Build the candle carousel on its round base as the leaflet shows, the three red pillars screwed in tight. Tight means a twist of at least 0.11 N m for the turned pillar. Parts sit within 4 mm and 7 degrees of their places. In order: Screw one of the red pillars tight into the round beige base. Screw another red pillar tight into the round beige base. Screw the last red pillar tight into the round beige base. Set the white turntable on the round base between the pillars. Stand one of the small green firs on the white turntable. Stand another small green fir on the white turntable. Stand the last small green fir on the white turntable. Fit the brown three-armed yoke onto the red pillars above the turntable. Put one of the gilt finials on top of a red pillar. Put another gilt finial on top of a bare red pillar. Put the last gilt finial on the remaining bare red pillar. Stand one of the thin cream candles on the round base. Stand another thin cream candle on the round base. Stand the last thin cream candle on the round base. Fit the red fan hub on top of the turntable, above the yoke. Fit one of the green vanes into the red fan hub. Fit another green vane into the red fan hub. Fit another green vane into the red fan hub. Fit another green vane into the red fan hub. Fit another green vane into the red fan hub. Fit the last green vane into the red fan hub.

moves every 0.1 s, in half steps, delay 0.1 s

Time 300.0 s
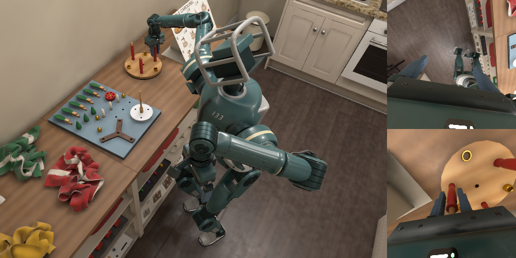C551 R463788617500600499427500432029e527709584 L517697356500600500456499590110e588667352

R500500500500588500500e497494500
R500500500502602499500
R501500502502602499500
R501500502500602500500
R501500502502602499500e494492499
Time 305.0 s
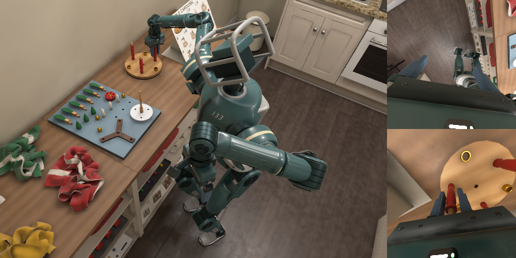C551 R463788617499600500428499431029e528709584 L517697356500600500456499590110e588667352

R500500500500544500500
R500500500500582500500
R499500498500598500500e494492499
R500500500498602501500
R500500500498602501500
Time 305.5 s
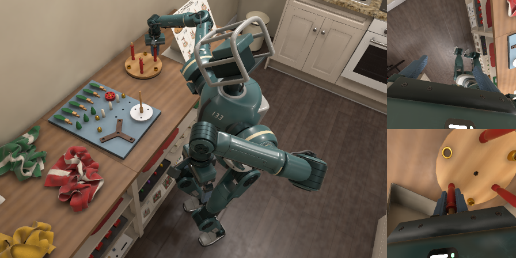C551 R463788617499600501401499485019e527707584 L517697356500600500456499590110e588667352

R500500500500602500500
R500500500498602501500e494492499
R500500500498602501500
R500500500498602501500
R502500499498602501500
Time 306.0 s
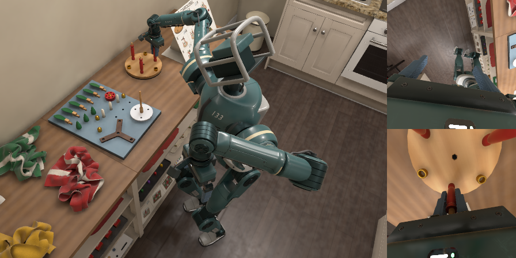C551 R463788617500600500432499574019e525704583 L517697356500600500456499590110e588666352

R502498499498602501500e496490498
R502498499498602501500
R500498500500602503500
R500498500500602503500
R499498498500602503500e492486496
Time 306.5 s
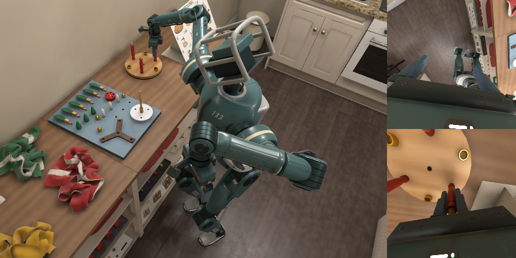C551 R463788617500600500523500597019e522700582 L517697356500600500456499590110e588666352

R499498498500602503500
R499498498500602503500
R499498498501602502500e489486495
R497498500501602502500
R498498501501594502500
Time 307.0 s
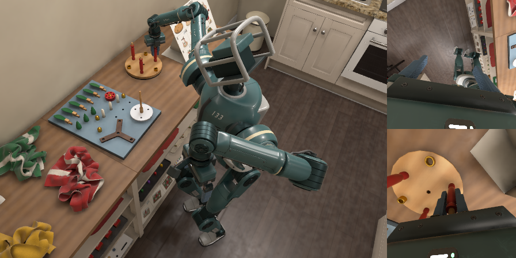C551 R463788617499600500594501535019e519696581 L517697356500600500456499590110e588666352

R498498501501558502500
R498498501501520502500
hold
hold
R500498500501456502510
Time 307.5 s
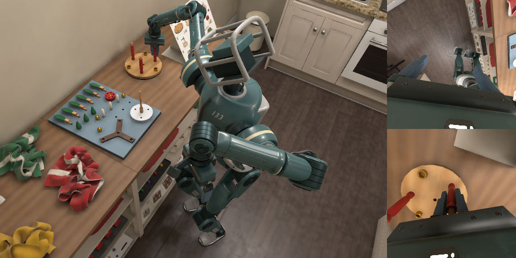C551 R463789617499600500600501500019e516694580 L517697356500600500456499590110e588666352

R500498500501414502500
R502500499501400502500
R502500499500398500500e520520507
R500500500500398500500
R500500500500398500500
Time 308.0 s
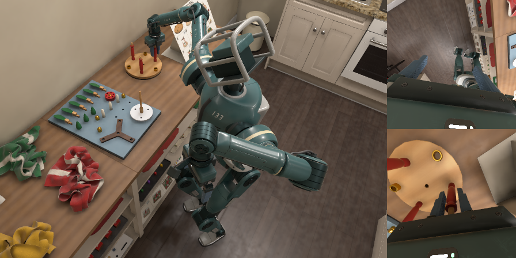C551 R463788617499600499569501572029e520697581 L517697356500600501456499590110e588666352

R500502500500398500500
R500502500500400500500
R500500500500400500500e512520506
R500500500500398500500
R500500500500398500500
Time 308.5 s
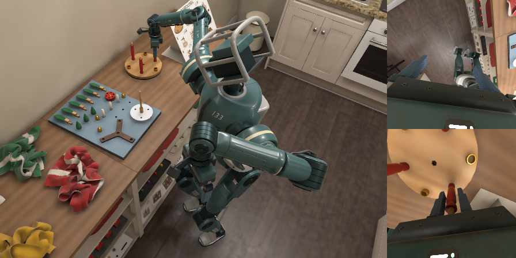C551 R463788617499600499479501598029e523702583 L517697356500600500456499590110e588666352

R502500499500398500500
R500500500500398500500
R500500500500398500500e510516503
R500502500500398500500
R500502500500400500500
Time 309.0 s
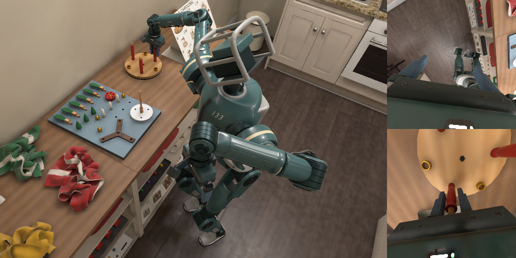C551 R463788617500600499407500537029e525706584 L517697356500600500456499590110e588666352

R500500500500400500500
R500500500500398500500e511518502
R500500500500398500500
R500500500500406500500
R500500500500442500500
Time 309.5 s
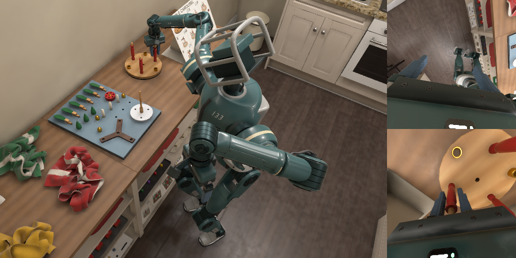C551 R463788617500600500416500445029e527709584 L517697356499600500456499590110e588667352

R500500500500480500500
hold
hold
R500500500500544500471
R500500500500586500500
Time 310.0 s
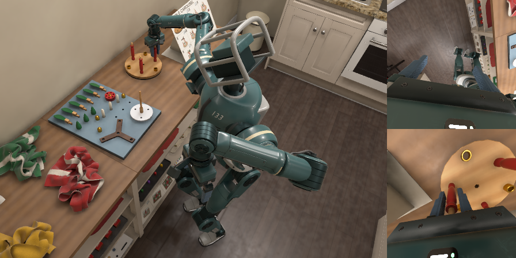C551 R463788617500600500424500435028e527710584 L517697356500600500456499590110e588667352

R500500500500600500500e497494500
R500500500500602500500
R500500500500602500500
R500500500502602499500
R500500500502602499500e493488498
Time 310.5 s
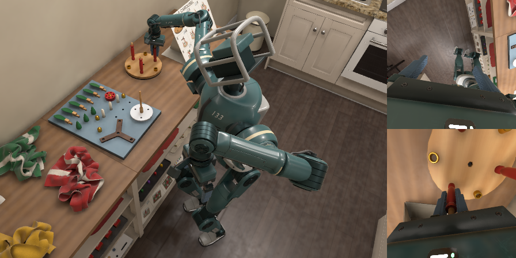C551 R463788617500600500403500525019e526707584 L517697356500600500456499590110e588666352

R501500502502602499500
R501498502502602499500
R501498502502602499500
R501498502502602499500e493488498
R501498502502602499500
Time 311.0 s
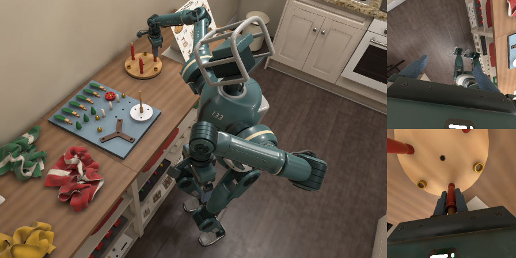C551 R463789617499600500466500594019e524703583 L517697356500600500456499590110e588667352

R500498500502602499500
R500498500502600499500
R502498499502600499500e489486495
R500498500500602497500
R500498500500602497500
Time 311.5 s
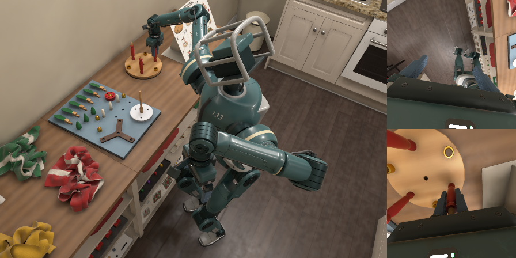C551 R463789617499600500559500581019e521699582 L517697356500600500456499590110e588666352

R500498500502602499500
R502498499500602500500e486486495
R500498500499594498500
R500498500500558497500
R502498499499520498500
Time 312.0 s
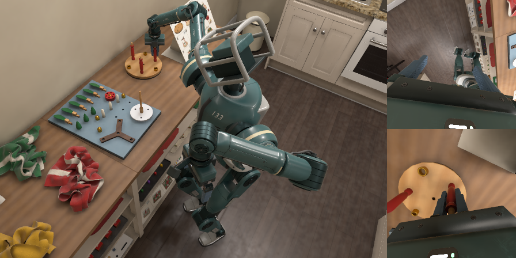C551 R463789617500600500600500503019e517695581 L517697356500600500456499590110e588666352

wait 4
R502496499
hold
hold
R502496499500458500510
R502496499500414500500
R502496499499398498500e519520509
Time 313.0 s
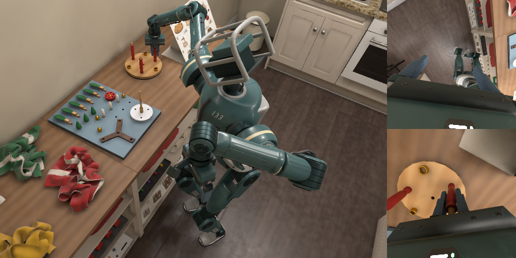C551 R463788617499600500598500522025e517695580 L517697356500600500456499590110e588666352

R500502500499398498500
R498502501500398500500
R500502500500398500500
R500500497500398500500
R500500500500398500500e514518505
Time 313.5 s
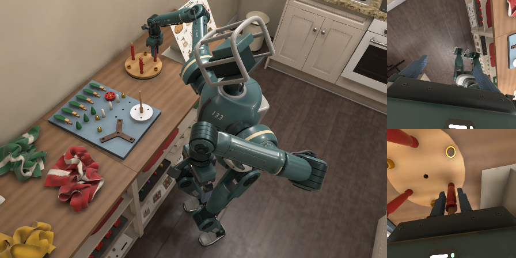C551 R463788617500600500536500593029e521699582 L517697356500600500456499590110e588666352

R500500500500398500500
R500500500500398500500
R500500500499398498500
R500500500499400498500e512518503
R500502500500400500500
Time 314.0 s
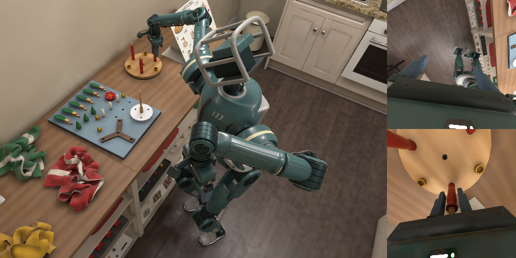C551 R463788617500600500443500582029e524703583 L517697356500600500456499590110e588667352

R500502500500398500500
R500500500500398500500
R500498500498398501500
R500500500498398501500e510518503
R500500500500398500500
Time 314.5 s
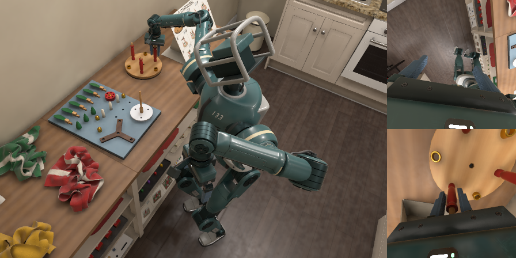C551 R463788617499600500400499499029e527707584 L517697356500600500456499590110e588666352

R500500500500398500500
R500500500500404500500
R500500500500442500500
R500500500500480500500
hold
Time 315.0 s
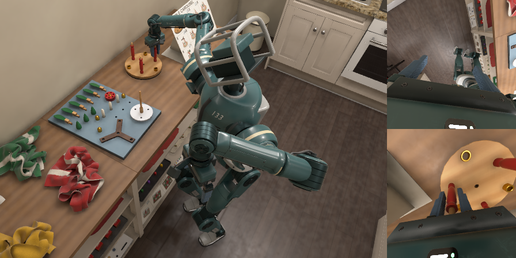C551 R463788617499600500428499431029e528709584 L517697356500600500456499590110e588666352

hold
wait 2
R499502498
hold
R498502501
hold
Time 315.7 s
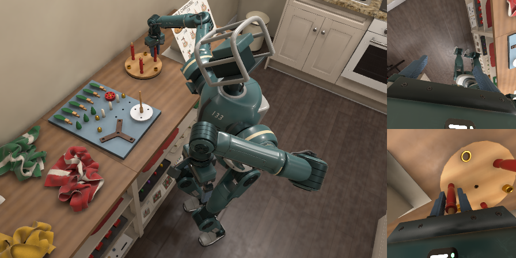C551 R463788617499600500428499431029e528710584 L517697356500600500456499590110e588666352

R500500500
hold
R500500500500524500471e498502501
R500500500499566498500
R500502500499592498500e494494499
R499500498500600500500
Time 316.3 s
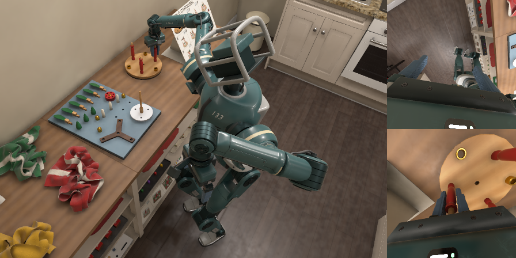C551 R463789617500600499414499450020e527709584 L517697356500600500456499590110e588666352

R500502500500602500500
R500502500500602500500e494492499
R500502500500600500500
R500502500500600500500
R499502498499602498500
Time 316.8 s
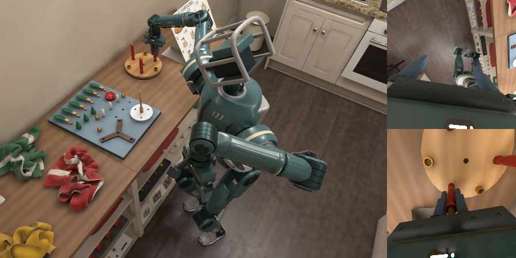C551 R463789617499600499409499542019e526706584 L517697356499600501456499590110e588667352

R499502498499602498500e493490498
R499502498500586500500
R500502500500558500500
R500502500497540500500
R500502500499534498500
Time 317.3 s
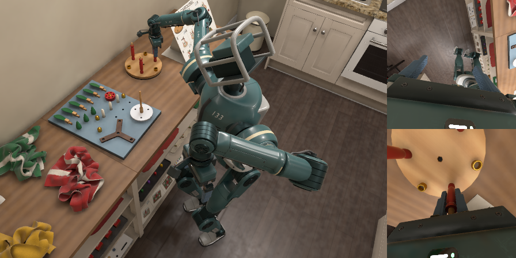C551 R463789617499600500469500595019e524703583 L517697356499600500456499590110e588666352

R499502498500532500500
R500502500498534501500
R500502500497550500500
R500502500500576500500e494494499
R500502500500580500500
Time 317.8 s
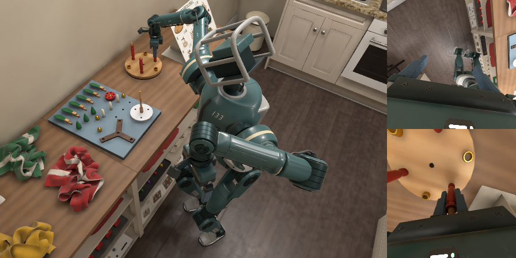C551 R463789617499600500506500600019e523701583 L517697356499600500456499590110e588666352

R500502500497564500500
R500502500498550501500
R500502500500544500500
R500502500498538501500
R500502500498526501500
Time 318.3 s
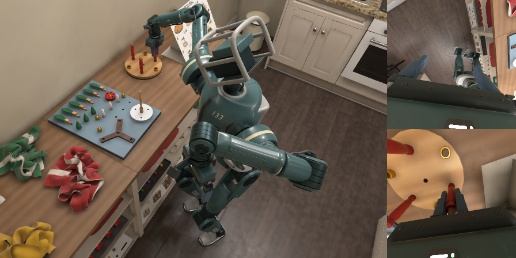C551 R463789617499600500561501579019e521699582 L517697356500600500456499590110e588666352

R500500500500488500500
hold
hold
hold
hold
R500502500500518500500
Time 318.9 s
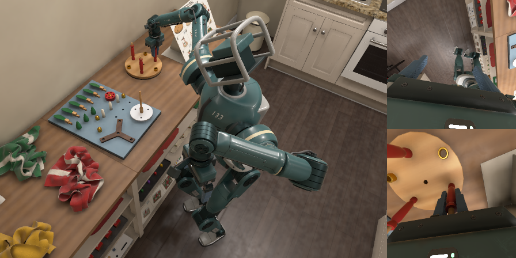C551 R463789617499600500563501578019e521698582 L517697356500600500456499590110e588666352

R500504500500534500500
R500504500500526500500
hold
hold
R500504500500502500500
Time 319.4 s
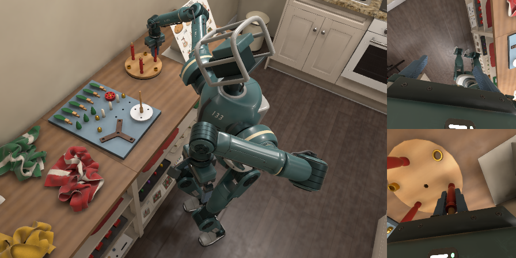C551 R463789617499600500575501567019e520697582 L517697356500600500456499590110e588666352

hold
hold
R500504500500508500500
R500504500500516500500
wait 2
R500504500500502500500
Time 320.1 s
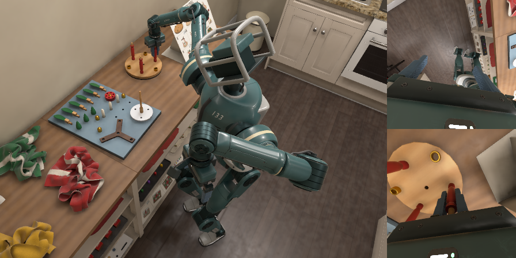C551 R463789617499600500579501561019e519697581 L517697356500600500456499590110e588666352

hold
hold
R500500500500500500500
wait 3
R500500500500500500515
R500502500
hold
hold
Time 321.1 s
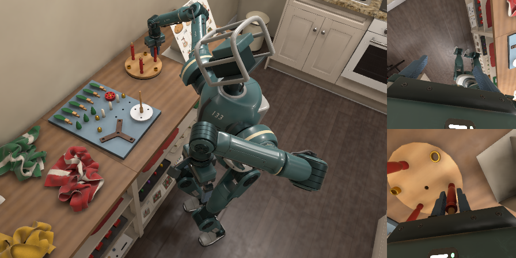C551 R463789617499600500579501561030e519697581 L517697356500600500456499590110e588666352

hold
hold
R500490500
R500468500
R500442500
R500416500
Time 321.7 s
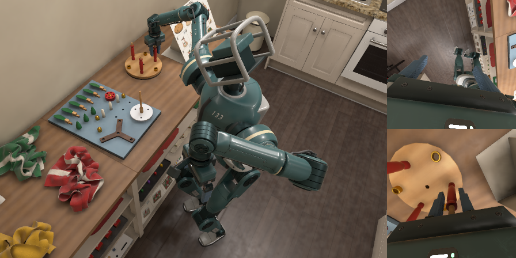C551 R463786617499600500579501561034e520695581 L517697356500600500456499590110e588666352

R498408487
R497422458
R495444429499498498500e527462480
R494466410499496498500
R492480401498496501500
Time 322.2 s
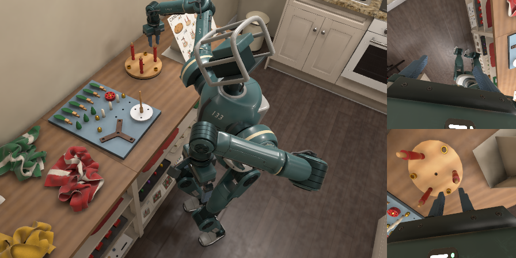C551 R463765608499600501579500562034e527685576 L517697356500600500456499590110e588666352

R492486397498496501500
R492488397
R492488397499498498500
R492488394499496498500e502488493
R493488396497496500500e508516511
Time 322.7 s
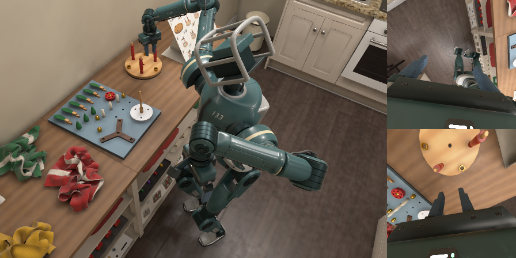C551 R460760580499600501577500564034e529675570 L517697356500600500456499590110e588666352

R492488397497496500500e501528519
R491488400500496500500e485516511
R490486398500496500500
R492486397499496498500
R493488396499496498500
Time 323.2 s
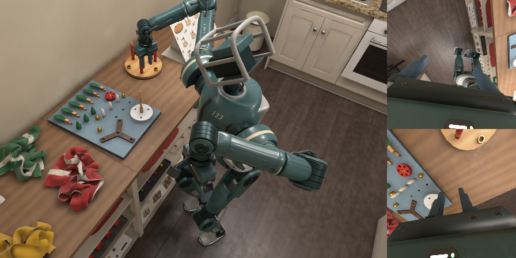C551 R458756552499600501574500567034e527678572 L517697356500600500456499590110e588666352

R493488399497496500500
R492488397497496500500
R492486397498496501500
R491494403500496500500
R493512419
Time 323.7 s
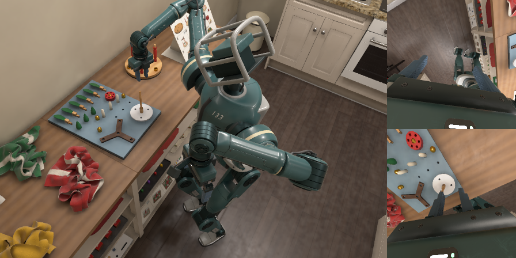C551 R456753523500600501571500570034e511676570 L517697356500600500456500590110e588666352

R495526442497498500500
R498526470
R500520493
hold
hold
